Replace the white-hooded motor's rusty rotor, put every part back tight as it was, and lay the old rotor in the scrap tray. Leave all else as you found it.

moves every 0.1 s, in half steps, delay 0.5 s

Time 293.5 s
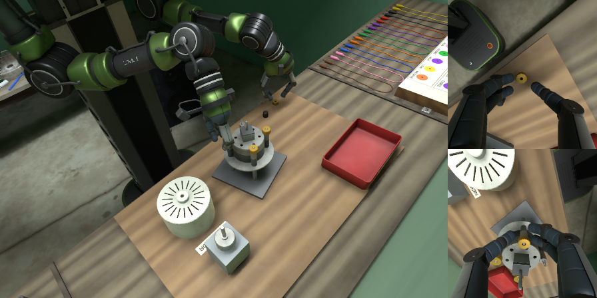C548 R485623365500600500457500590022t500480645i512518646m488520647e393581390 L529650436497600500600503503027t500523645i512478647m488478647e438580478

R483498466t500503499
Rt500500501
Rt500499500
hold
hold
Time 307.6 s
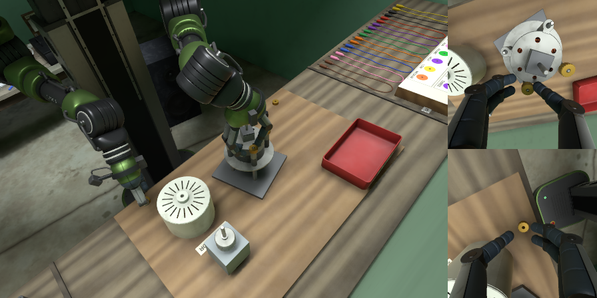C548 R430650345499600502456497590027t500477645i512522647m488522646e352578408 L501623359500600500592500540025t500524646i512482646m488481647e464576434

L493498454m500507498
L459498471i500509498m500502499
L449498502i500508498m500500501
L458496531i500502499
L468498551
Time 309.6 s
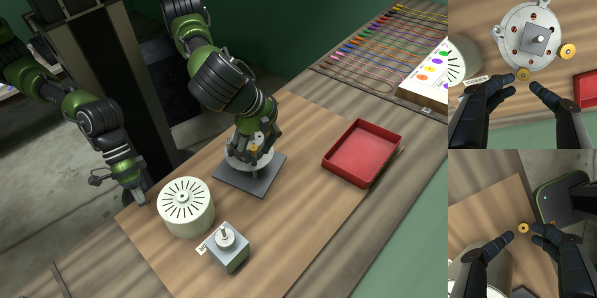C548 R430650345499600503456497590027t500477645i512522647m488522646e353578408 L505623352500600500591500540022t500520646i512480647m488482646e467573428

L551498499t500497499
L546500474t500499500
L536500454t500501500
L527500447t500501500m500507498
L493498454t500501500m500507498
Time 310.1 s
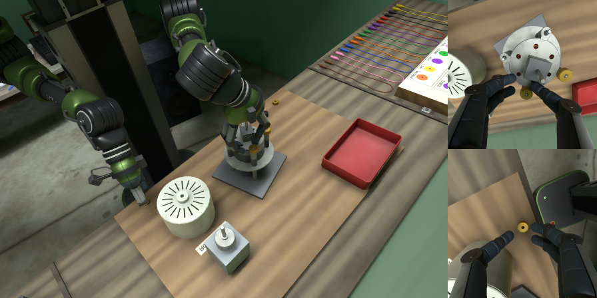C548 R430650345499600502456497590027t500477645i512522647m488522646e352578408 L502623360500600500592500540022t500521646i512481646m488481646e464576436

L459498471i500509498m500502499
L449498502i500508498m500500501
L458496531i500502500m500499501
L468498551
L475500561
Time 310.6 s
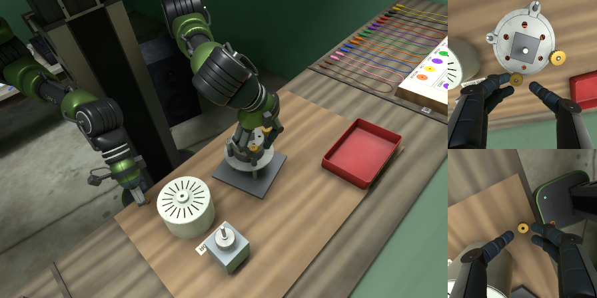C548 R430650345499600503456497590027t500477645i512522647m488522646e353578408 L508623354500600500592500540026t500520645i512474648m488480646e467574431

L501500551t500493499
L536498531t500492498
L549498500t500497500
L546500474
L536500454t500501500
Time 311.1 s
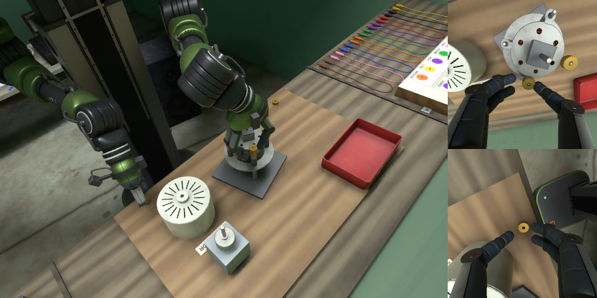C548 R430650345499600503456497590027t500477645i512522647m488522646e352578408 L502623356501600500592499540028t500527647i512481647m488481647e465575432

L527500447m500508498
L493498454m500507498
L459498471i500509498m500502499
L449498502i500508497
L458498529i500503499
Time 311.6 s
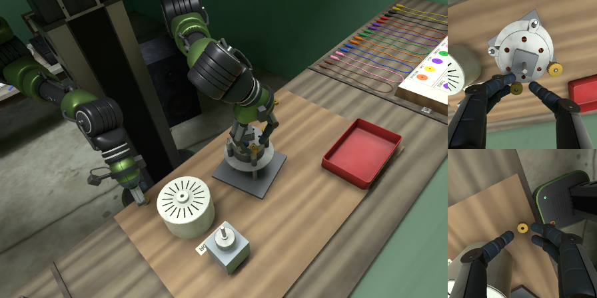C548 R429650345499600502456497590027t500477645i512522647m488522646e352578408 L507623359500600500592500540024t500519646i512481647m488475648e465576435

L468498551i500499500
L473500558i500499501
L496500534t500492499
L524498501t500492498
L535498484t500496499
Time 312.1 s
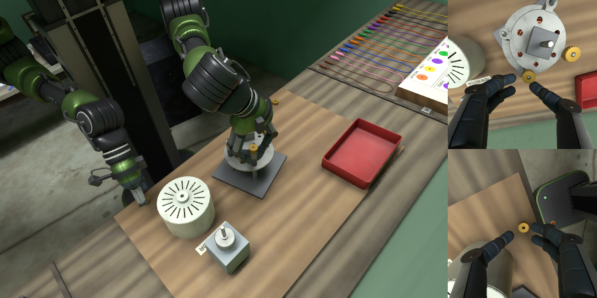C548 R430650345499600503456497590027t500477645i512522647m488522646e353578408 L504623352500600500591500540021t500521645i512482646m488482646e466573428

Lt500499500
hold
Lt500501501
Lt500501500
hold
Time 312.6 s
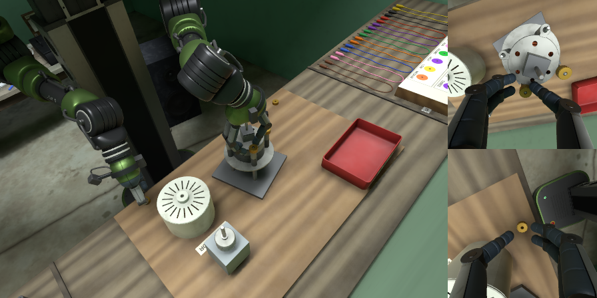C548 R430650346499600502456497590027t500477645i512522647m488522646e352578408 L503623358500600500591500540021t500520645i512481647m488482646e464576435

hold
hold
L495500508
L491500516
L499500526
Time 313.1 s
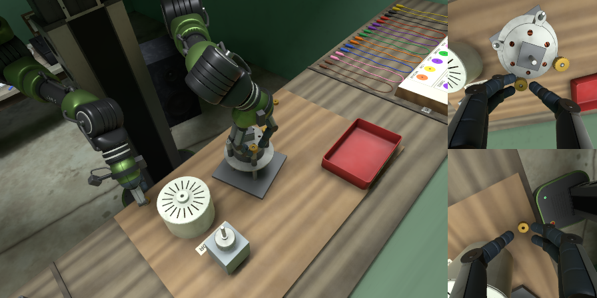C548 R430650345499600503456497590027t500477645i512522647m488522646e352578408 L505623357500600500591500540021t500520646i512481647m488482646e465575433

L513498527
L523498508
L526498484m500503500
L528500461
L524500450m500509499
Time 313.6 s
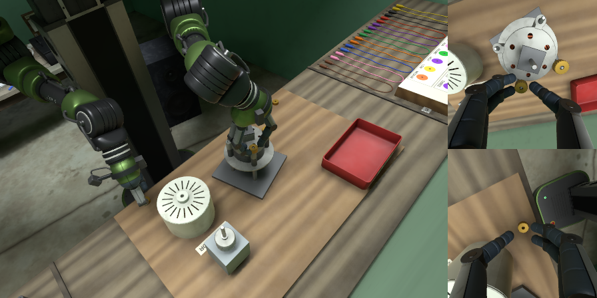C548 R430650345499600503456497590027t500477645i512522647m488522646e352578408 L504623358500600500591500540021t500520645i512481647m488481646e465575434

L493498454m500508498
L461498470i500508498m500503499
L449498502i500508497m500499500
L458498531i500503499
L468498551i500501500
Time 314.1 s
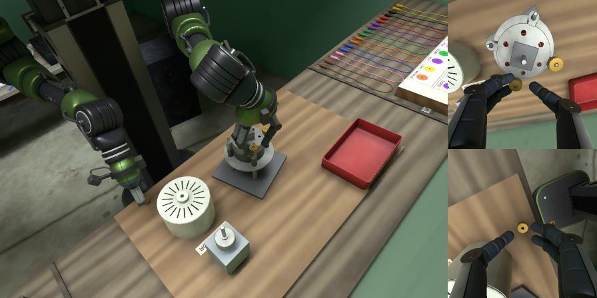C548 R430650345499600502456497590027t500477645i512522647m488522646e352578408 L508623357500600501592500540026t500520645i512476648m488478647e466575433

L475500561i500499500
L501500551t500492498i500499500
L535498529t500492498i500499500
L551498498t500497500
L546500474t500500501
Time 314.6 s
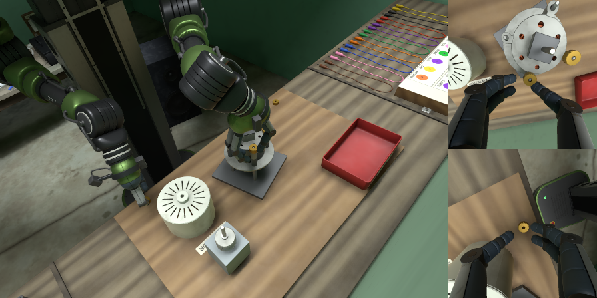C548 R430650345499600503456497590027t500477645i512522647m488522646e352578408 L503623354501600500591499540026t500525647i512482646m488482647e465574430

L536500454t500501500
L527500449t500501500m500507498
L492498456m500507498
L459498471i500509498m500502499
L448498503i500508498
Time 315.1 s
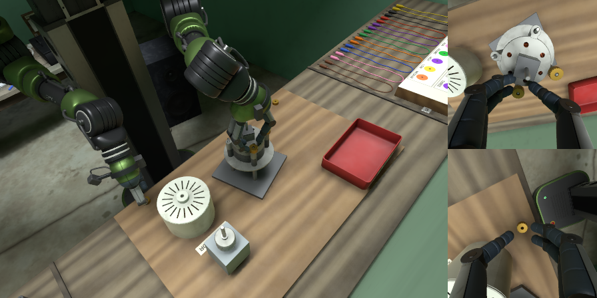C548 R429650345499600502456497590027t500477645i512522647m488522646e352578408 L505623360500600500592500540023t500519645i512481646m488476648e465576436

L458498529i500503500
L468498551i500500501
L473500558
L497500531t500492498i500499500
L525498499t500492498
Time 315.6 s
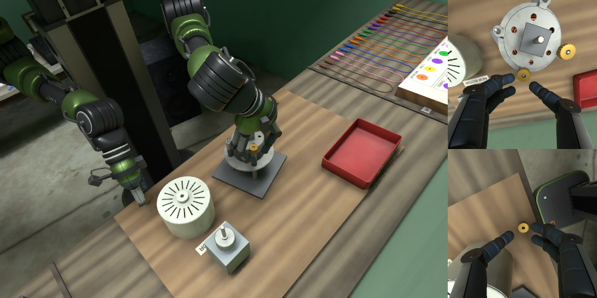C548 R430650345499600503456497590027t500477645i512522647m488522646e353578408 L505623352500600500591500540021t500520645i512480646m488482646e467573428

L537498484t500497499
Lt500499500
Lt500501500
hold
hold
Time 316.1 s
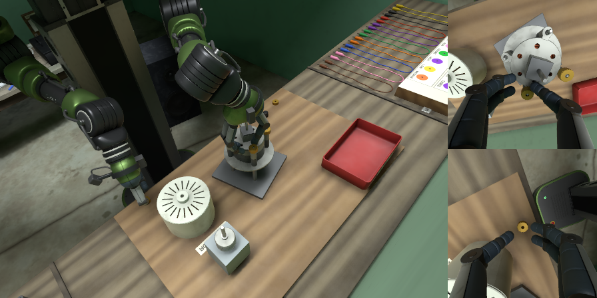C548 R430650346499600502456497590027t500477645i512522647m488522646e352578408 L501623359500600500592500540022t500521646i512481647m488482646e464576435

hold
hold
L500500500
Lt500496500i500505500m500504500
hold
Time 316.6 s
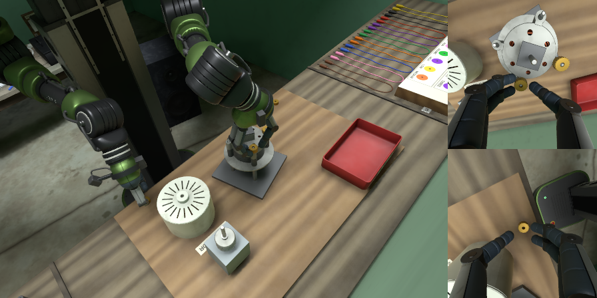C548 R430650345499600503456497590027t500477645i512522647m488522646e352578408 L505623357500600500591500540021t500520645i512481647m488482646e465575433

Lt500496500i500505500
Lt500496500i500501500m500504500
Lt500496500m500504500
Lt500499500i500502499m500499500
Lt500497498i500505498m500502499
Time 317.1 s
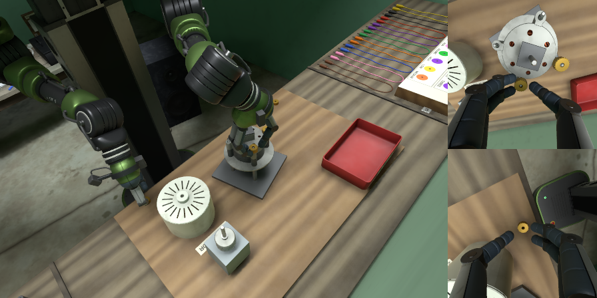C548 R430650345499600503456497590027t500477645i512522647m488522646e352578408 L505623357500600500591500540019t500519645i512483647m488483646e466575433

Lt500493497i500508498m500505498
L499498503i500508498m500506498
L499494503t500495498i500506498m500505498
L499492503m500504499
L499492503
L499490503t500494498i500506498
L499490503t500493497i500507497m500505498
L499482503t500492497i500508497m500506497
L499470503
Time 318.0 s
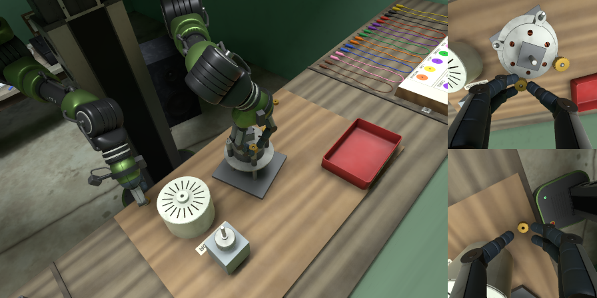C548 R430650345499600503456497590027t500477645i512522647m488522646e352578408 L505623357500600500591500540012t500515645i512485647m488486646e466575433

L501464502
L501472502m500505498
hold
hold
hold
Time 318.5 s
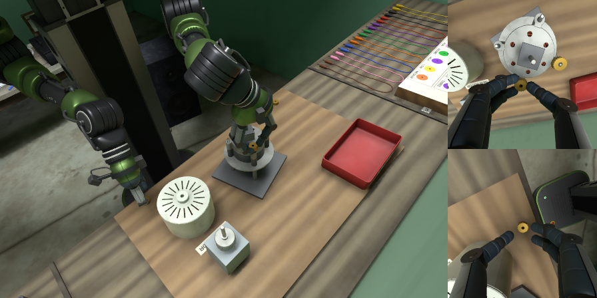C548 R430650345499600502456497590027t500477645i512522647m488522646e352578408 L505621357500600500591500540011t500514645i512486647m488487646e465575433

hold
R518474508500502500500t500503500i500497500m500497500 L506468515
R537448513500506500500t500502500i500498500m500498500 L512442532
R561418519500508500500i500497500m500497500 L528432560
R576404524500510500500t500502499 L540448587501502502500
R591404529498514501500t500499500i500500501m500501500 L550488607
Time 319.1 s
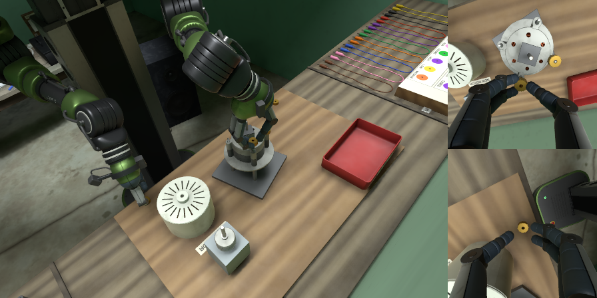C548 R430650345499600503456497590027t500477645i512522647m488522646e352578408 L505617357500600500591500540011t500514645i512486647m488487646e466575432

R604412535497516499500t500503499i500498499m500498499 L554526616
R613424537500516500500t500506498i500495498m500495498 L555552618
R618432538500516500500t500509497i500493497m500493498 L555566618500500500500
R620436539500518500500t500507498 L552570617
R622438538500518500500t500495503i500504502m500504502 L552572617
